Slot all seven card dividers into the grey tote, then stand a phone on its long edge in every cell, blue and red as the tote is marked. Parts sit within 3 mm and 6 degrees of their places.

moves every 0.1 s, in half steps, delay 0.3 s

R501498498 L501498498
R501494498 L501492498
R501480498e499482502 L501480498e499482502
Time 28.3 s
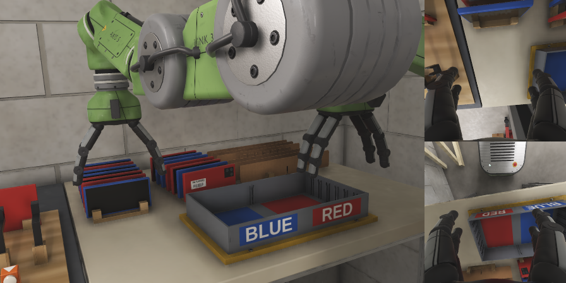C511 R557545412500600500405500470126t518426647i518574647m482574647r482426647e604506356 L455545415500600500595500530126t518574647i518426647m482426647r482574647e495498351

R501466498e500468500 L501464498e500468500
R501458498e500460500 L501458498e500460500
R504466498e500464500 L504464498e500464500
R503478499e500478500 L504480498e500478500
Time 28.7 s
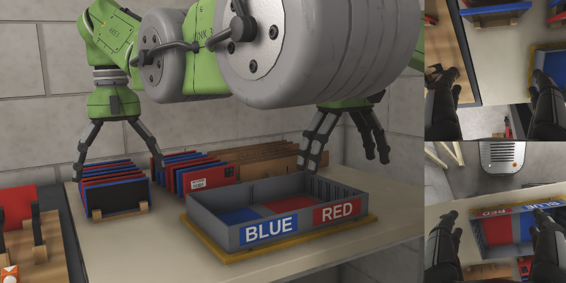C511 R557542412500600500405500470126t518426647i518574647m482574647r482426647e604504356 L455542415500600500595500530126t518574647i518426647m482426647r482574647e495497351

hold
hold
R501500498
hold
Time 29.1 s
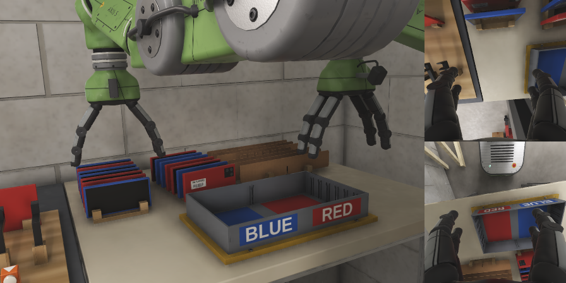C511 R557536412500600500405500470126t518426647i518574647m482574647r482426647e604497356 L455537415500600500595500530126t518574647i518426647m482426647r482574647e495490351

Rt500501500i500499500m500499500r500501500 Lt500499500i500501500m500501500r500499500
R509498505500498500500t500507500i500494500m500494500r500506500 L501496494500524500500t500493500i500507500m500507500r500493500
R516498517500496500500t500512500i500488500m500488500r500512500e497506510 L500496488500558500500t500488500i500512500m500512500r500488500e500500500
R521500527500488500500t500511500i500489500m500489500r500511500 L498498487500580500500t500489500i500511500m500511500r500489500
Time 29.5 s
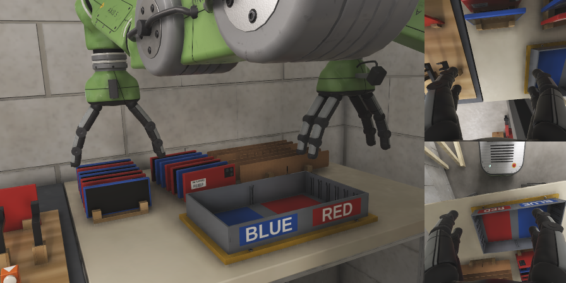C511 R557537412500600500405500470126t518426647i518574647m482574647r482426647e604497356 L455537415500600500595500530126t518574647i518426647m482426647r482574647e495490351

R526502534500480500500t500509499i500490499m500490499r500510499 L499498490500588500500t500491500i500511500m500511500r500489500
R528502536500474500500t500506500i500489500m500489500r500511500 L500498493500592500500t500494500i500511500m500511500r500489500
R524500533502472501500t500505500i500489500m500489500r500511500 L500498493500592500500t500495500i500511500m500511500r500489500
R523500531502472501500t500505500i500488500m500488500r500512500 L501498491500590500500t500495500i500511500m500511500r500489500
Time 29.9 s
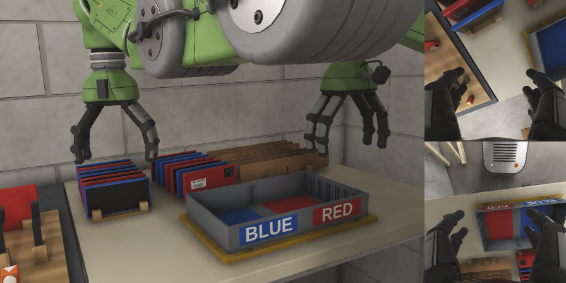C511 R560537417500600499407500464107t518439647i518561647m482561647r482439647e603498357 L455536413500600500599500488107t518561647i518439647m482439647r482561647e495490350

R525500529503472499500t500507500i500489500m500489500r500511500 L501498491500590500500t500493500i500511500m500511500r500489500
R525500529503472499500t500508500i500489500m500489500r500511500 L499498490500590500500t500492500i500511500m500511500r500489500
R525502529500470500500t500508500i500488500m500488500r500512500 L499498490500592500500t500492500i500512500m500512500r500488500e499504497
R523500531500472500500t500509500i500488500m500488500r500512500 L499498490500592500500t500492500i500512500m500512500r500488500e500498496
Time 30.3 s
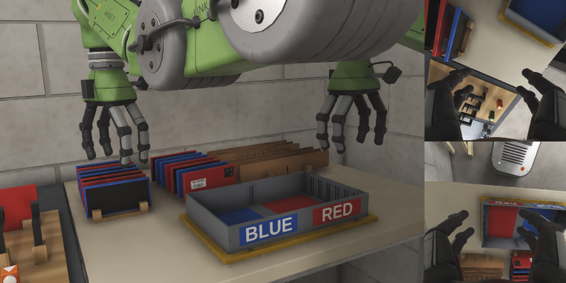C511 R566537425500600500417500444083t518447647i518546647m482546647r482454647e602496361 L454536412500600500565500424083t518553647i518454647m482454647r482546647e495494349

R523500531501472498500t500509500i500488500m500488500r500512500 L501500491500590500500t500491500i500512500m500512500r500488500e500498496
R523502531503472499500t500509500i500488500m500488500r500512500e498496511 L501500491500590500500t500491500i500512500m500512500r500488500e502498497
R525500529502472501500t500511500i500487500m500487500r500513500 L501498491499590502500t500489500i500513500m500513500r500487500e501500498
R525500529500472500500t500512500i500487500m500487500r500513500e496518526 L501498491499592502500t500488500i500513500m500513500r500487500e501498498
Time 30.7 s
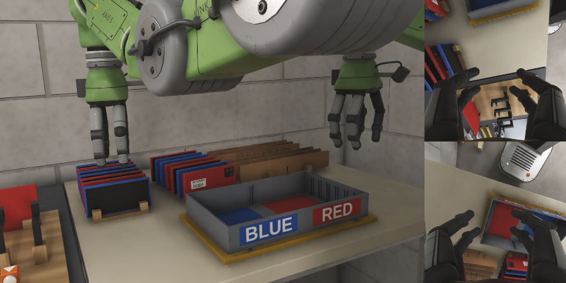C511 R570538432500600500431500428058t518458647i518532647m482532647r482468647e602494364 L454536410500600500504500400059t518542647i518468647m482468647r482532647e495495348

R523500531500472500500t500512500i500488500m500488500r500512500 L501498491500592500500t500487500i500506500m500506500r500494500e500496496
R523502531502472501500t500512500i500494500m500494500r500506500 L500498493500590500500t500487500i500505500m500505500r500495500e499498497
R523498531502472501500t500512500i500496500m500496500r500504500 L500496493500590500500t500493499i500503499m500503499r500497499
R525500529501472498500t500502500i500495499m500495499r500505499e499504525 L501500491500592500500t500493497i500514495m500514495r500486495e499498497
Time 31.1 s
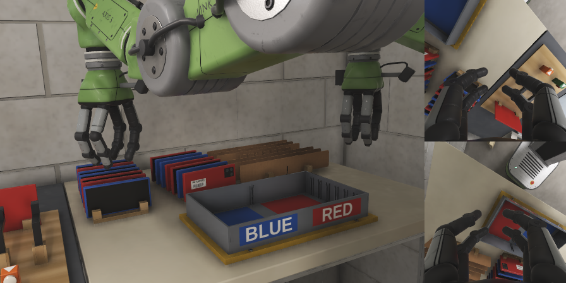C511 R575538438500600499447499415029t518473647i518517647m482517647r482483647e601496369 L454536409500600500442500419030t518528647i518481647m482481647r482519647e496495347

R522500530501472498500t500507497i500486494m500486494r500514494 L499498490500592500500t500496500i500501500m500501500r500499500e501494494
R522500530502472501500t500504500i500500499m500500499r500500499 L499498490500592500500t500495499i500506498m500506498r500494498e499498497
R525500529502472501500t500505498i500496498m500496498r500504498 L501498491500590500500t500502501i500495502m500495502r500505502e501502498
R525500529502472501500t500509496i500490495m500489495r500511495 L501498491499590502500t500499500i500496501m500496501r500504501e501502498
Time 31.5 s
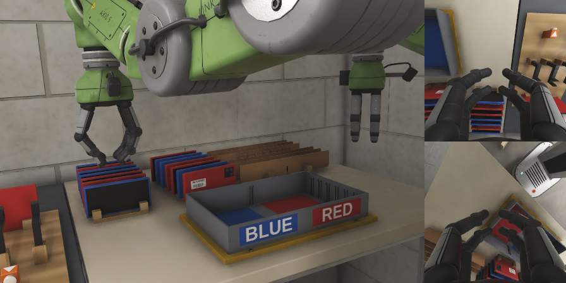C511 R579538444500600500464500407015t518481647i518512646m482512646r482488647e601495372 L454536408500600500407500464013t518518645i518489645m482489645r482511645e496495346

R523500531501472498500t500501501i500505502m500504502r500496502 L499498490499592502500t500500501e501502498
R523502531501470498500t500501501i500500501m500499500r500501500 L499498490500592500500e498502499
R523500531502472501500t500497503i500509504m500507503r500493503 L498498492500590500500e498502499
R525500532502472501500e503498514 L500498493500590500500e502498497
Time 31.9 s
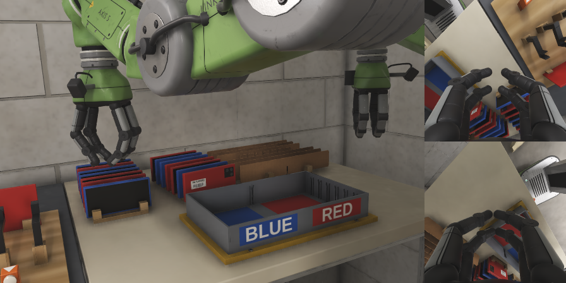C511 R584539452500600500486500401000t518490644i518504643m482507644r482493644e602493379 L453536406500600500407500537015t518516646i518485646m482485646r482515646e496495345

R525500532502474501500e504490528 L501498491500592500500
R525500532501480498500e504486528 L500498488500590500500
R521500527501490498500e501494517 L498500487500586500500e501502494
R514498516e502498515 L499498490500560500500
